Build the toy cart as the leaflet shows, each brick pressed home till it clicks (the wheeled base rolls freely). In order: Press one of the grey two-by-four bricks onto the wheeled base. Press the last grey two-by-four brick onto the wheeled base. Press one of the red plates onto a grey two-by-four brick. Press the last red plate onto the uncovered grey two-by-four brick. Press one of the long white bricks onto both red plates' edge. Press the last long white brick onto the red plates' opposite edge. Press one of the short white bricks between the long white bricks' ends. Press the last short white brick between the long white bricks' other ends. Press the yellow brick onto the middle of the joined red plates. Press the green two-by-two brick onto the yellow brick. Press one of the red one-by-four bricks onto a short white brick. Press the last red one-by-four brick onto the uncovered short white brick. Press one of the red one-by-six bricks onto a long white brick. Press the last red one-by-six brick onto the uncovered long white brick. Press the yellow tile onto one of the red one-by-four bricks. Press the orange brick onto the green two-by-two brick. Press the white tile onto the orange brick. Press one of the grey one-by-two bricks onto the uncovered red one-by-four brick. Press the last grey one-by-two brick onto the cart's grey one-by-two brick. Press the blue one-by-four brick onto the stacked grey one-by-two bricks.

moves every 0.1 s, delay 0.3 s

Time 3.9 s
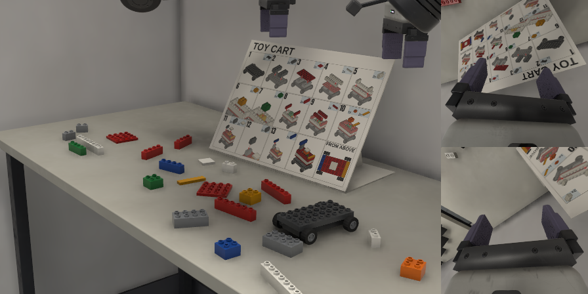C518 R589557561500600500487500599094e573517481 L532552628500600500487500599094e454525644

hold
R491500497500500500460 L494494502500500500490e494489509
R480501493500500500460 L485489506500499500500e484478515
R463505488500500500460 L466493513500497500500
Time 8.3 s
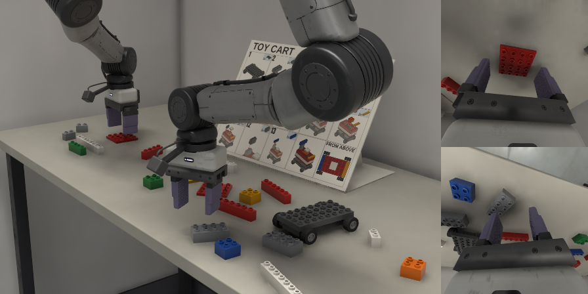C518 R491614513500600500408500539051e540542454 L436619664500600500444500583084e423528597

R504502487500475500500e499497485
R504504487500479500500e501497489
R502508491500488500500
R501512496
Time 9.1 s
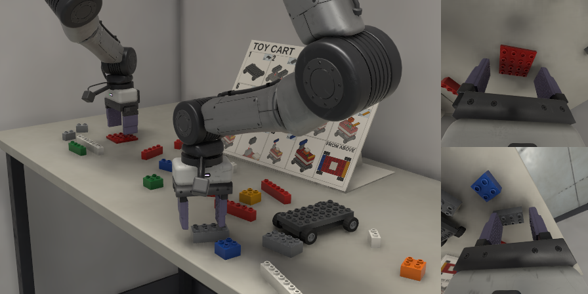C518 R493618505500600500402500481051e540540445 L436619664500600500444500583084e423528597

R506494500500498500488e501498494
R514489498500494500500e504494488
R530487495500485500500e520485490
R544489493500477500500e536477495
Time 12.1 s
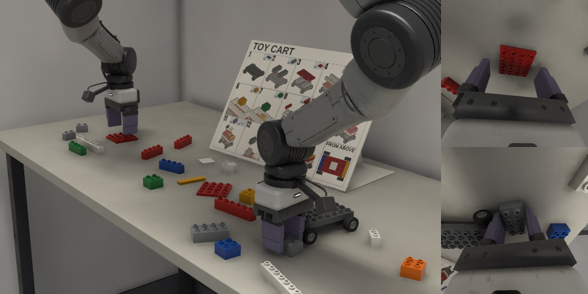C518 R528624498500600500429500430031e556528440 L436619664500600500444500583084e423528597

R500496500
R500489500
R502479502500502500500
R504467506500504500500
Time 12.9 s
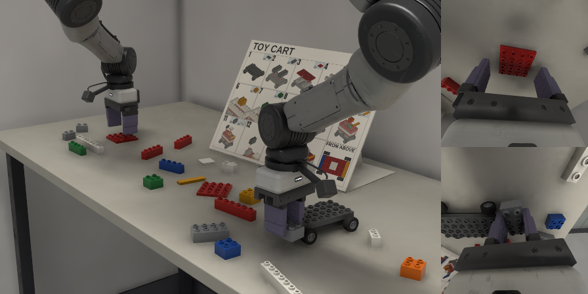C518 R528615500500600500427500432030e558525437 L436619664500600500444500583084e423528597

R513507521500506500500
R505511509
R501509502
R500504500
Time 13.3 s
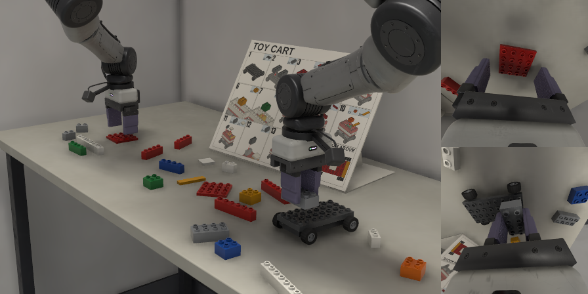C518 R537608513500600500417500444030e563525445 L436619664500600500444500583084e423528597

hold
hold
R499501498
R498501498
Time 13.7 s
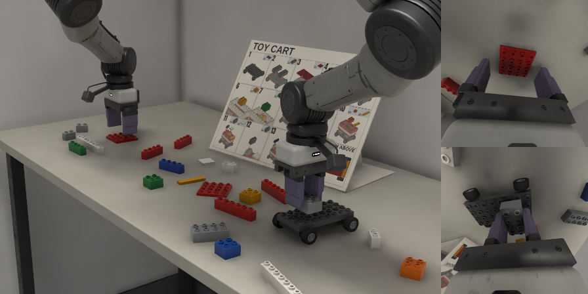C518 R538611515500600500416500446030e562526447 L436619664500600500444500583084e423528597

R499503498
R500506500
R500507500
R500506500
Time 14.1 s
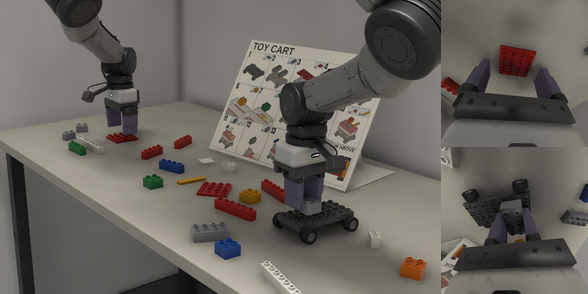C518 R538612515500600500416500446030e561526447 L436619664500600500444500583084e423528597

R499505500
R500506500
R500509500
R500513499
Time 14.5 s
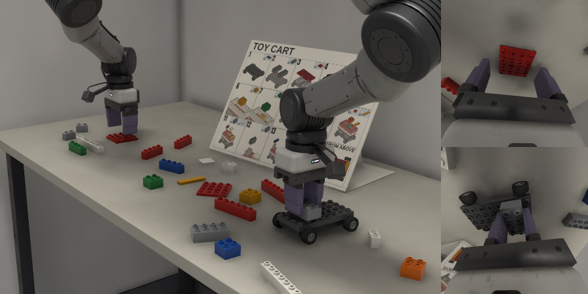C518 R538615515500600500416500446030e561527448 L436619664500600500444500583084e423528597

R498514499
R498510498
R498505498
R498500498
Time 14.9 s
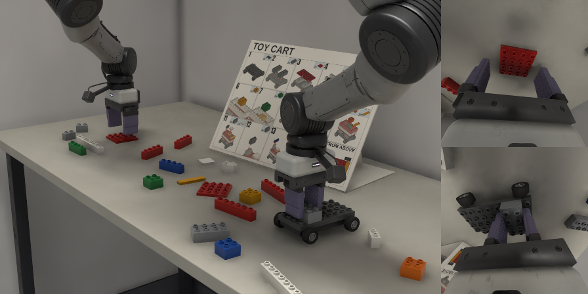C518 R538616515500600500416500446031e560528448 L436619664500600500444500583084e423528597

R499499499
hold
R501499500
hold
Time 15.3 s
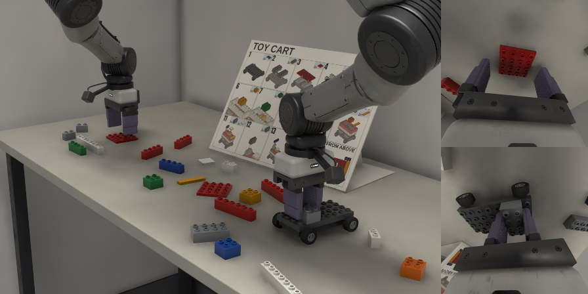C518 R538616515500600500416500446030e560528448 L436619664500600500444500583084e423528597

hold
hold
R500500500500500500521
hold
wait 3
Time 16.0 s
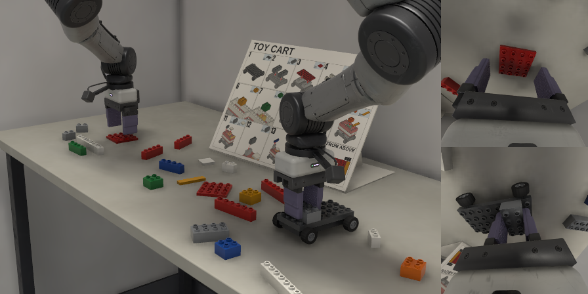C518 R538616515500600500416500446030e560528448 L436619664500600500444500583084e423528597

hold
hold
hold
R500495500
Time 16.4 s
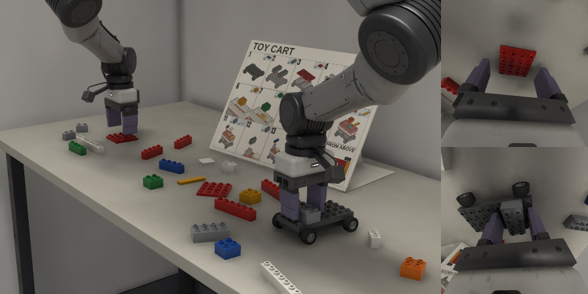C518 R538616515500600500416500446051e560528448 L436619664500600500444500583084e423528597

R500486500
R492482499500494500500
R479485497500484500500e507494503
R469490496500476500500
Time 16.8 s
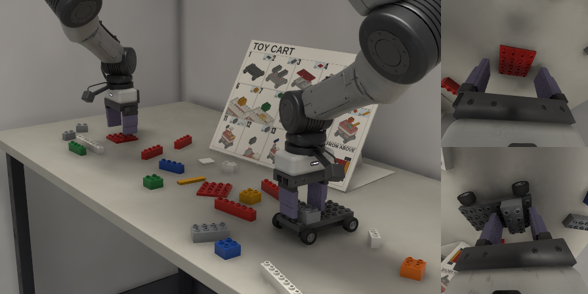C518 R538613515500600500416500446051e561527447 L436619664500600500444500583084e423528597

R468495497500472500500
R468499496500472500500e497506508
R469500496500471500500e490510504
R468502495500471501500e485513500
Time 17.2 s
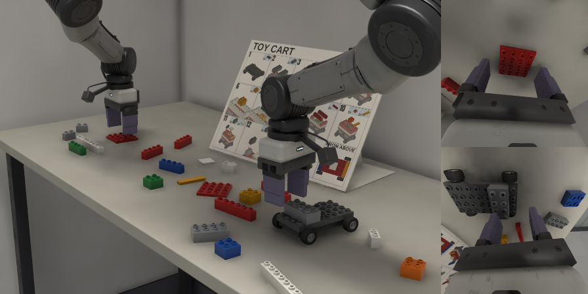C518 R528609513500600500433500426051e563525448 L436619664500600500444500583084e423528597

R468503495500471501500e482514499
R469504496500471500500e478516496
R470506496500471500500e478516498
R470509496500474500500e476516498
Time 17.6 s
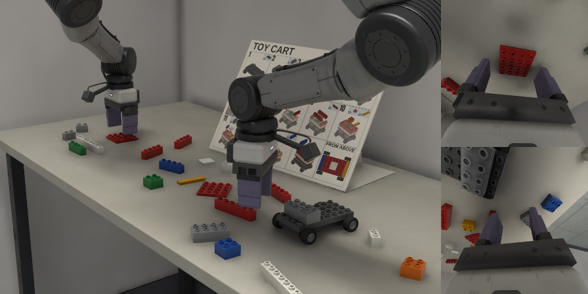C518 R515609511500600500471500404051e559529450 L436619664500600500444500583084e423528597

R471512496500480500500e471516496
R477515497500487500500e474513496
R488515498e485508499
R498511500
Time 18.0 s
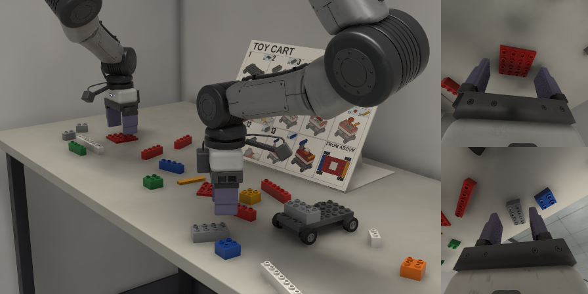C518 R500613510500600500514500401051e546538449 L436619664500600500444500583084e423528597

R501505500500500500500
hold
hold
hold
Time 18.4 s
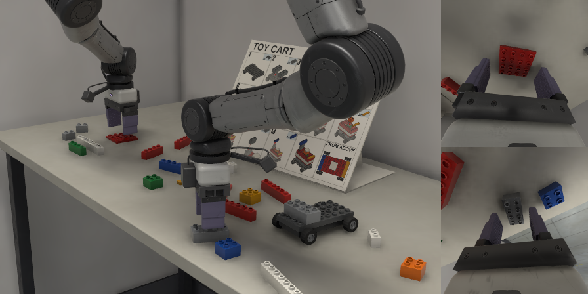C518 R497618509500600500519500402051e542540449 L436619664500600500444500583084e423528597

R500506500
R499511500
R499512501
R500510501
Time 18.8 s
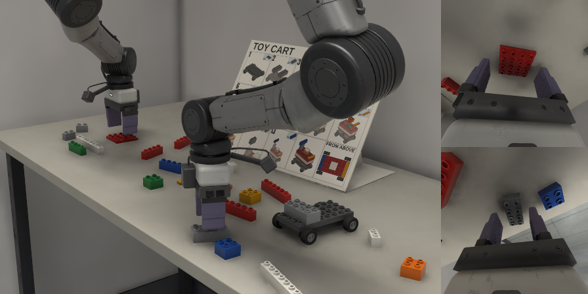C518 R497619509500600500519500402051e542540449 L436619664500600500444500583084e423528597

R500509500
R500506499
R500503499
R500501500
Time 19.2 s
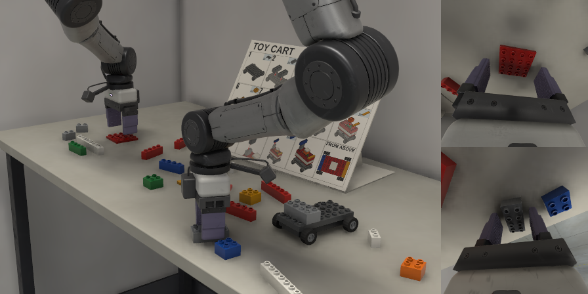C518 R497623509500600500519500402051e541541450 L436619664500600500444500583084e423528597

hold
hold
R500500500500500500460
R500500500500499500460
R500500500500500500460
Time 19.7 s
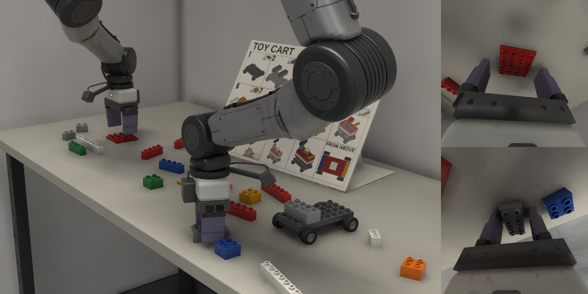C518 R497624509500600500519500402051e540541450 L436619664500600500444500583084e423528597

R500500500500500500460
R500500500500500500461
hold
hold
hold
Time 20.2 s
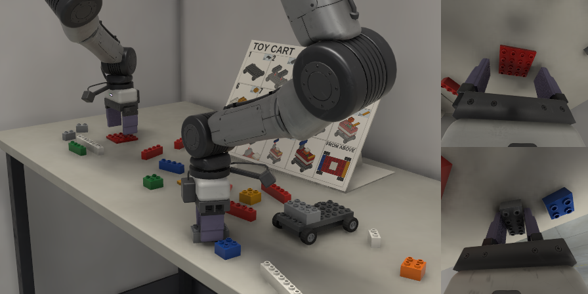C518 R497624509500600500520500402031e540541450 L436619664500600500444500583084e423528597

R501495500
R502486500500501500500
R509477502500507500500
R521470505500517500500
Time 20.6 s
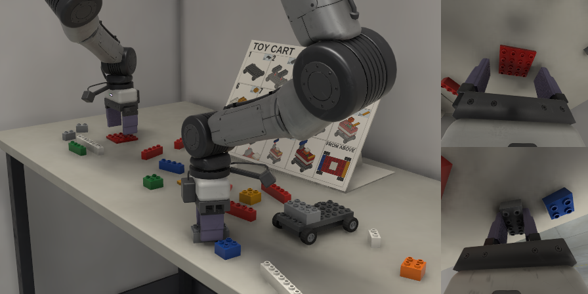C518 R497624509500600500520500402030e540541450 L436619664500600500444500583084e423528597

R532470508500525500500
R539475510500529500500
R541481511500530500500
R543485512500530500500
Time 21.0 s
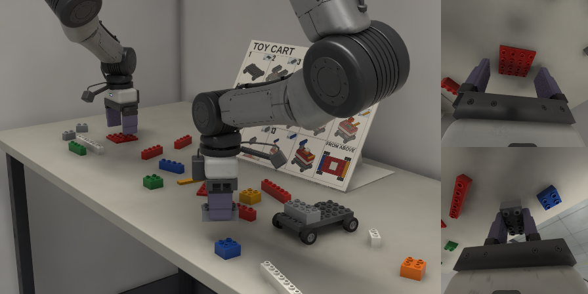C518 R505612511500600500497500400030e544538445 L436619664500600500444500583084e423528597

R544488512500530500500
R545491511500530500500
R545494511500530500500
R545496512500529499500
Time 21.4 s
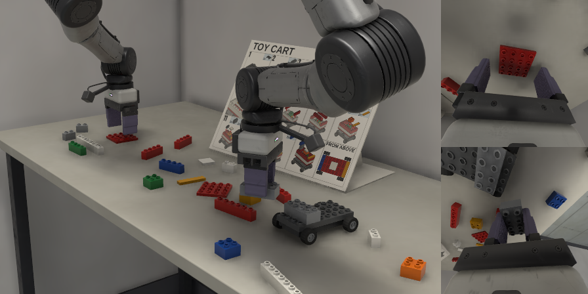C518 R521605516499600500458500409030e546536441 L436619664500600500444500583084e423528597

R544501512500525499500e507498509
R541508511500517500500
R531513508500510500500
R514515504
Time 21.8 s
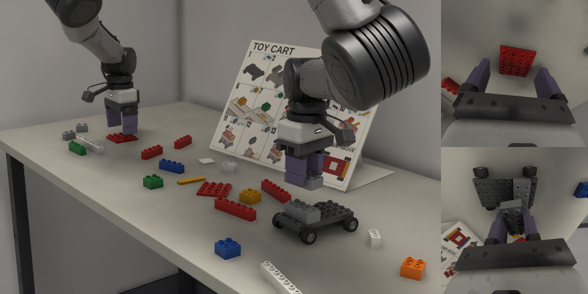C518 R543603521500600500421500439030e548535443 L436619664500600500444500583084e423528597

R502512500
hold
hold
hold
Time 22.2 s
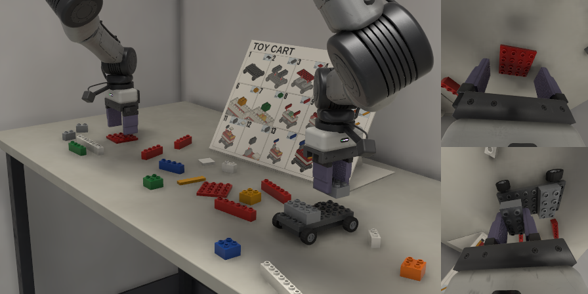C518 R551609523500600500416500446030e549535446 L436619664500600500444500583084e423528597

hold
R499505500 L499503500500500501500
R500510500 L499506501
R500512500 L500507501
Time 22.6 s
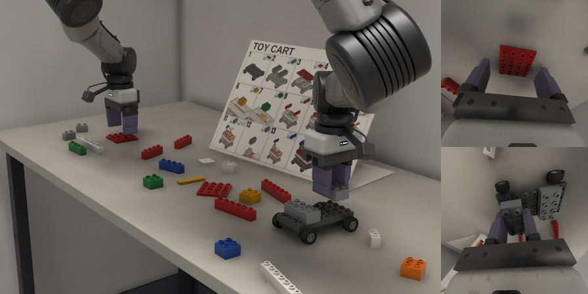C518 R551609523500600500416500446030e549535446 L436619664500600500444500583084e423528597

R500511500 L500506501
R500508500 L500506500
R500505500 L500505500
R500504500 L500505500
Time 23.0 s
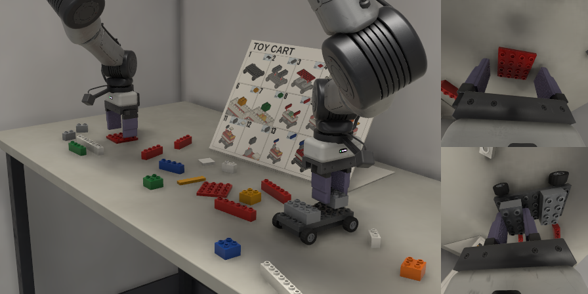C518 R551614523500600500416500446030e548536448 L436622664500600500444500583084e424529598

R500505500 L500505500
R500509500 L500504500
R499514500 L500503500
R498514499 L499503500
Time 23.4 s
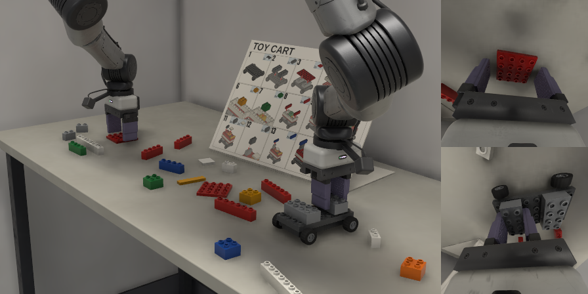C518 R551615523500600500416500446030e548537448 L436624664500600500444500583084e425530598

R497510498
R496505497 L498500500
R496501497
R498500498
